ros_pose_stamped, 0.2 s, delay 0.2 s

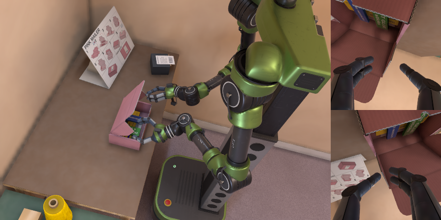R 406 -136 172, 91 16 -38, -7 97 25, 18, tips 0 -20 145, 12 15 146, -12 16 146. L 409 92 175, 91 -19 -37, 9 96 -27, 59, tips 0 40 145, 12 -35 147, -12 -37 147. Base. Camera 303 877 1372, 0 -62 -79, -97 -19 14
right_pose: {position: {x: 0.4055, y: -0.1363, z: 0.1716}, orientation: {x: 0.039, y: 0.829, z: 0.125, w: 0.544}}
right_gripper: {position: 0.0179}
right_thumb: {thumb_x: 0.0000, thumb_y: -0.0195, thumb_z: 0.1454}
right_index: {index_x: 0.0115, index_y: 0.0150, index_z: 0.1464}
right_middle: {middle_x: -0.0115, middle_y: 0.0159, middle_z: 0.1464}
left_pose: {position: {x: 0.4094, y: 0.0917, z: 0.1753}, orientation: {x: -0.035, y: 0.826, z: -0.137, w: 0.546}}
left_gripper: {position: 0.0586}
left_thumb: {thumb_x: 0.0000, thumb_y: 0.0396, thumb_z: 0.1449}
left_index: {index_x: 0.0115, index_y: -0.0347, index_z: 0.1470}
left_middle: {middle_x: -0.0115, middle_y: -0.0374, middle_z: 0.1468}
base: {forward: 0.0000, left: 0.0000, turn_left: 0.000}

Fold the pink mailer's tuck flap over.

right_pose: {position: {x: 0.3893, y: -0.1367, z: 0.1655}, orientation: {x: 0.086, y: 0.881, z: 0.209, w: 0.416}}
right_gripper: {position: 0.0169}
right_thumb: {thumb_x: 0.0000, thumb_y: -0.0180, thumb_z: 0.1459}
right_index: {index_x: 0.0115, index_y: 0.0160, index_z: 0.1466}
right_middle: {middle_x: -0.0115, middle_y: 0.0159, middle_z: 0.1465}
left_pose: {position: {x: 0.4039, y: 0.0725, z: 0.2510}, orientation: {x: -0.223, y: 0.813, z: -0.302, w: 0.446}}
left_gripper: {position: 0.0662}
left_thumb: {thumb_x: 0.0000, thumb_y: 0.0424, thumb_z: 0.1447}
left_index: {index_x: 0.0115, index_y: -0.0406, index_z: 0.1466}
left_middle: {middle_x: -0.0115, middle_y: -0.0415, middle_z: 0.1461}
